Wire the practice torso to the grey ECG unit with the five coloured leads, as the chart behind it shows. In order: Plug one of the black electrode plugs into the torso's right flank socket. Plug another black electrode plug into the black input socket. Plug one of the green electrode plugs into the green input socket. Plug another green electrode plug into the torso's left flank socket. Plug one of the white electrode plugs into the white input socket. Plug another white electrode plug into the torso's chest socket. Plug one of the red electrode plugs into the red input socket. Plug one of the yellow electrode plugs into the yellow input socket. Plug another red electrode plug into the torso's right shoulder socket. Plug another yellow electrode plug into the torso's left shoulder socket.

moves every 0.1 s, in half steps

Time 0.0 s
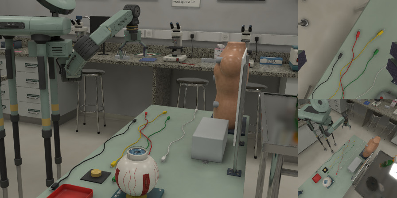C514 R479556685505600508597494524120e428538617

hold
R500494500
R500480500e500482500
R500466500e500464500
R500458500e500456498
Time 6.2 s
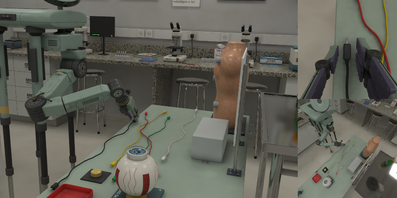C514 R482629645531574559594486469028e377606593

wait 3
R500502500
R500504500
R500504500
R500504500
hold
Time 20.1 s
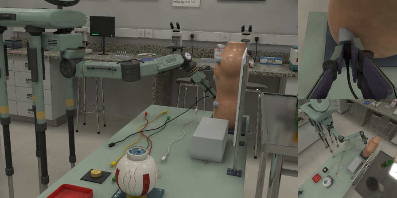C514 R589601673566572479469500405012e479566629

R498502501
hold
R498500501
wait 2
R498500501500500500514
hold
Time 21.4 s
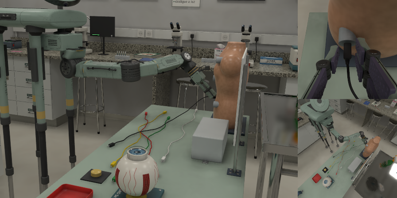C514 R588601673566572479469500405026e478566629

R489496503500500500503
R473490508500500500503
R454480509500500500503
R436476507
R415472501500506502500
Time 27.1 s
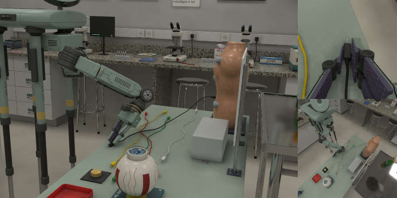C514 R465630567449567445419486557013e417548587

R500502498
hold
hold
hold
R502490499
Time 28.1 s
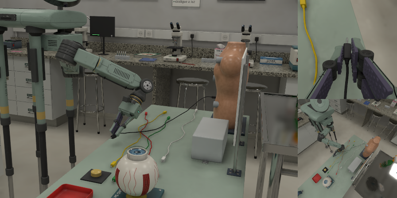C514 R468619567456567440414486548012e414540589

R532460502499464498500
R536466503499462498500e480478505
R541474502499462498500e476498496
R543480503499462496500e475512492
R545484501499462496500e475512492
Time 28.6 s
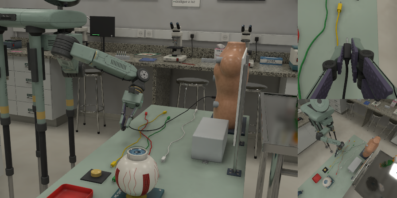C514 R478610568480567429402489517012e409536590

R547488502499462496500e477516492
R549492502499460496500e476524490
R549494502501460496500e476522490
R547496502501462496500e474524489
R547498502501462496500e474536487
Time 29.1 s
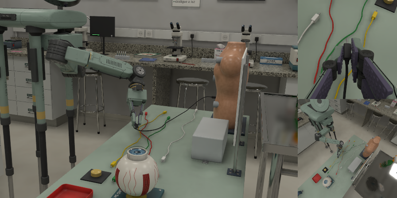C514 R490608568507568427402492483012e403541587

R547502502499462496500e474532489
R548502500499462496500
R548504500501462496500
R548504500501460496500
R548506500503462497500
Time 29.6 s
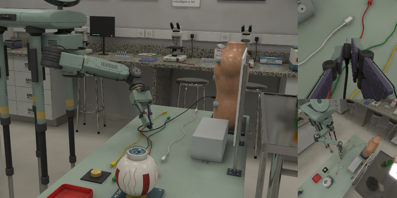C514 R501609568530567432411494454012e398546585

R548506498503462497500
R549508496503462497500
R547510495503460497500
R545514495503462497500
R545514493503462497500e494508499
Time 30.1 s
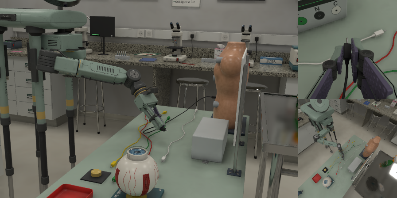C514 R515611567555567450434497424012e394551584

R545516493502462499500e502506499
R545516493502462499500e507508498
R550522490503462497500e519514497
R554526489503466497500
R555530487502476499500
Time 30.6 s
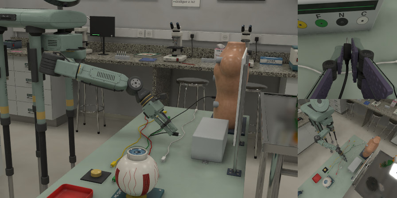C514 R527615565568567471461499408012e398554584

R549530488500488498500
R538526489500496500500
R522518493
R509506496
hold
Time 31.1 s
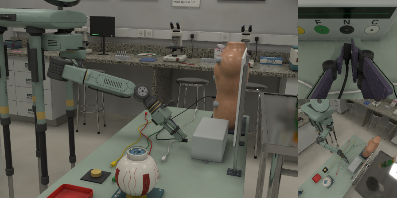C514 R536621562570567477468500405012e406558583

hold
hold
R506500500
R513500497500498500500
R516500496
R514500495
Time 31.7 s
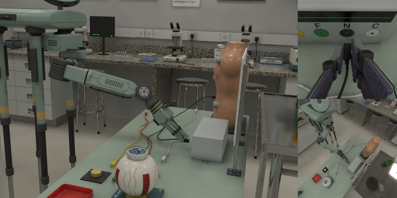C514 R539621562571567477469500405012e408558583

R511498497500500498500
R509498498
R507500498
R507500498
R507500498
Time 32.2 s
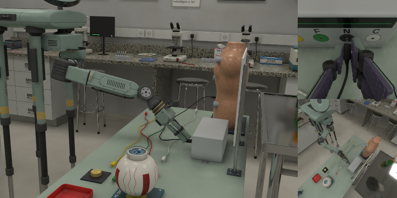C514 R541621561571567477469501405012e410559584

R506500500
R504500499
hold
hold
R507500498
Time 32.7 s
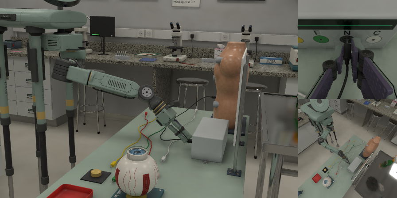C514 R541621561571567477469500405012e410559584

R511500497
R514500495
R514500495
R516502496
R517502496
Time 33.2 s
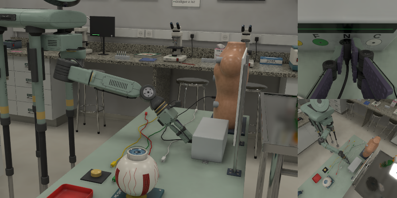C514 R543621560570567478469501405012e412560584

R517502496
R516502496
hold
hold
R507502498
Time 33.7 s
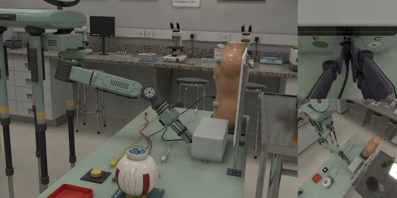C514 R544621560570568478469501405012e414560584

R500500500e498496500
R498500501e494490500
R496500501e498496500
hold
hold
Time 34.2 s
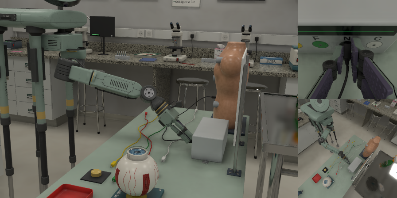C514 R544621560571566477469500405012e413559584

R498500501501500502514
hold
R498500500500500500500
hold
hold
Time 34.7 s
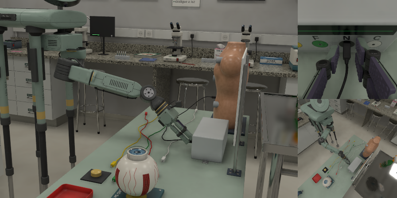C514 R544621560571567477469501405026e413559584

hold
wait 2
R491492504
R478482507500500500503
R461470507500502500503
R447462505500506500500
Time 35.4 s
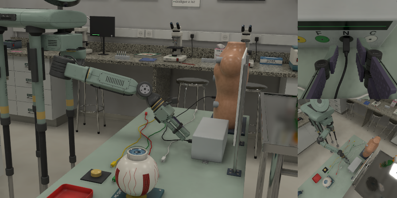C514 R538617561571567477468500405029e408556584

R435456502498516501500
R429456496498528501500
R433464487498536501500
R438470478498538501500
R442478469497538503500
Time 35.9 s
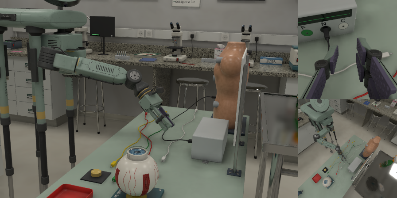C514 R522608559563566459447498415029e395548585

R445482463497538503500e488476507
R447488458497540503500e494478507
R450494452495540503500e501486504
R454498447495540503500e508492502
R458502446497538503500
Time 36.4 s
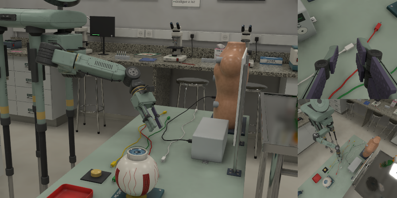C514 R508605547541566437419494441029e394544586

R460504445497538503500
R461506443497540503500
R463508441497540503500
R465510442499538504500
R465512442499538504500
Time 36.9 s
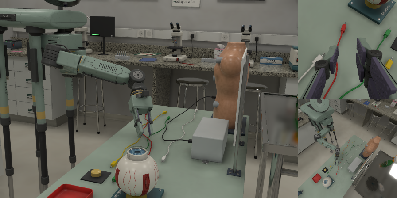C514 R498607532516566426404491472029e400545586

R463512441499538504500
R463514441497538503500
R465514442497538503500
R468518440499538506500
R470520441499538504500
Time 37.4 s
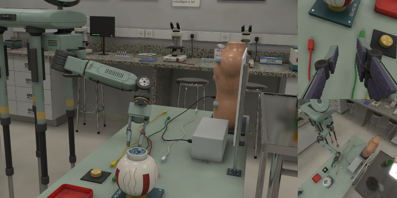C514 R488611516487565425401487506029e410550585

R468524440499538504500
R466528438499536504500
R469530443499526504500
R471530445500518502500
R479524460
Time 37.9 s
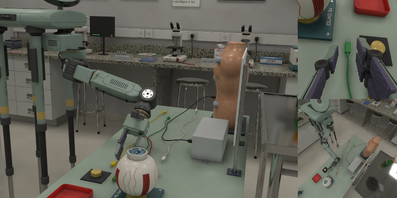C514 R480618501467565431406485531029e422560586

R486516474
R495508486
hold
hold
hold
R497508497
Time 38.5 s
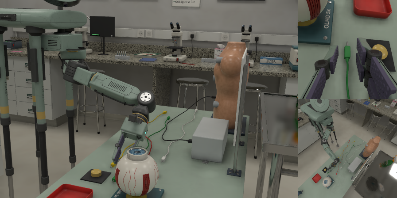C514 R479619499467564431406485530029e422562586

R495518495
R492532490
R491538487
R489538487
R492530490
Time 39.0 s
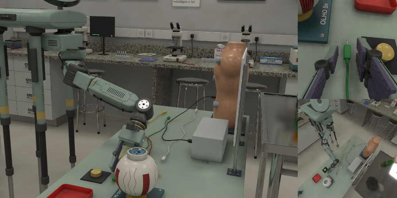C514 R477627496467564431406485530029e423566585

R494520492
R497512495
hold
hold
R500500500498500500471
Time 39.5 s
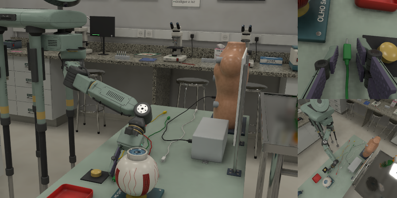C514 R476630495467564431406485530029e423568585

hold
hold
hold
R502502500
hold
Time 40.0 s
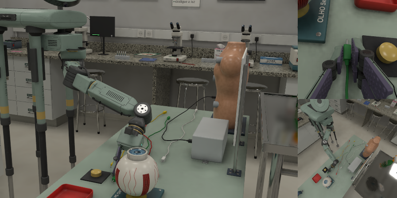C514 R476630495467564430406485531012e423568585

hold
hold
hold
hold
R502488500
R503474505
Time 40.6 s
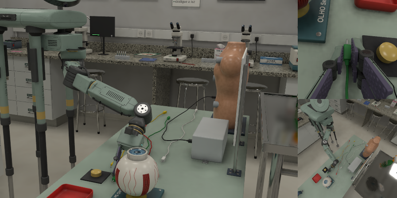C514 R476629495468564430406485530012e422567585

R505452512500496500500
R513436524500492500500
R522434543500482498500
R534440560501470496500
R535456565501464496500
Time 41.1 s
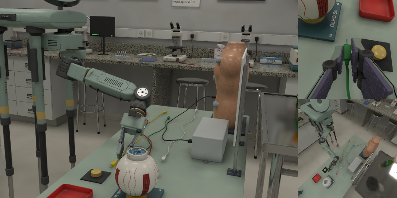C514 R481615504478564426402487518012e414556585

R539468568501460496500e446452503
R538478570501460496500
R539484572501462496500
R541488572501460496500
R541492572501460496500
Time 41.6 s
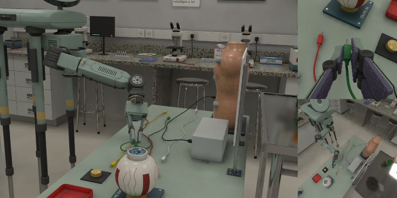C514 R490609520504564423401490486012e401546586

R539494572501460496500
R541496572501460496500
R542500571503460497500
R542502571503460497500e475494502
R542502571503460497500e477494502
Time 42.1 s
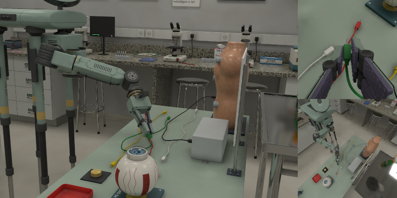C514 R502608541535564432414493449012e393544586

R542502569503460495500e483500502
R546506570503460495500e488508499
R547506566503460497500e494508499
R550508564503460497500e500506498
R550510562503460497500
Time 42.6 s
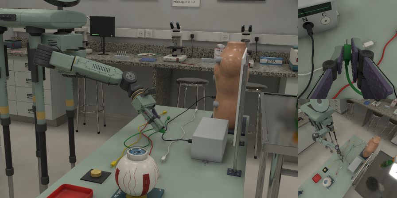C514 R514609558559564450437497422012e391545586

R553512559503460497500
R558518556505462497500
R568526550504466499500
R575532546502470499500e557512496
R569534530500480498500
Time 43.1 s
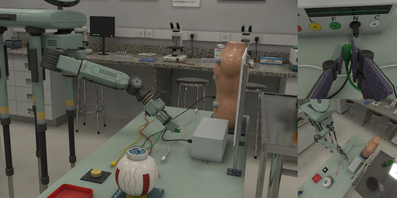C514 R531615572572564474465501406012e401549585

R557534512
R537526501
R521518497
R509508496
hold
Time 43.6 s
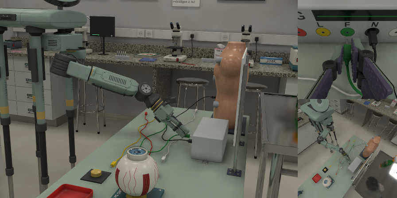C514 R540621574574563476469501405012e409554584

hold
hold
R507500498
R511500497
R516500496
R514500495
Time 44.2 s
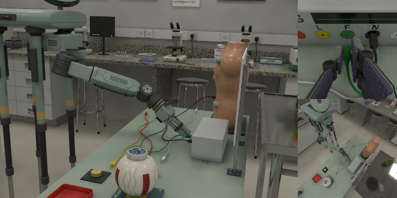C514 R542621573574563476469501405012e411554584

R511500497
R509500496
R507500498
R507500498
R505500497
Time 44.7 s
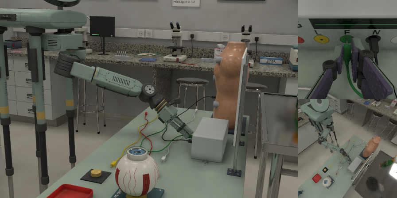C514 R545621572574563476469501405012e413555585

R505500497
hold
R502498499
hold
hold
R507500498498500500500
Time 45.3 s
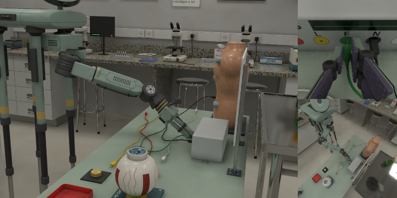C514 R545621572573564477469501405012e414555585

R511500497
R514500495
R514500495e514494503
R514502495e514496503
R516502494e512500503
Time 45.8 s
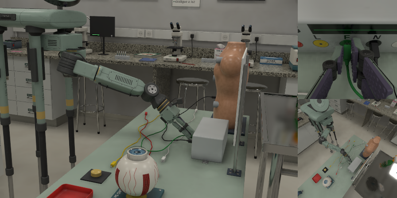C514 R547621572573564476469500405012e416553586

R518502494e512508501
R518502494e512508501
Re508508500
hold
hold
R507500498
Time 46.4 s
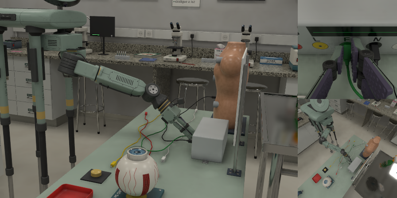C514 R548621571573564476469500405012e417553586

R500500500
R498500501
R496500501
hold
hold
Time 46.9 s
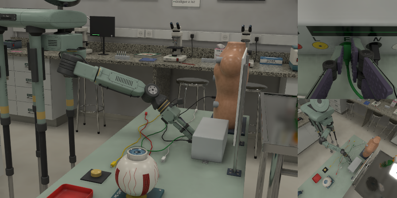C514 R548621571574563476469500405012e416554585

R498498501502500500514
hold
hold
R500502500500500502500
hold
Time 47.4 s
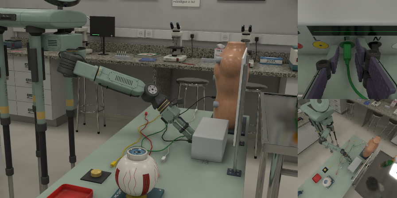C514 R547621571573564476469500405026e416554585

hold
hold
hold
R489492503500500500503
R478484507
R461474515500498500500
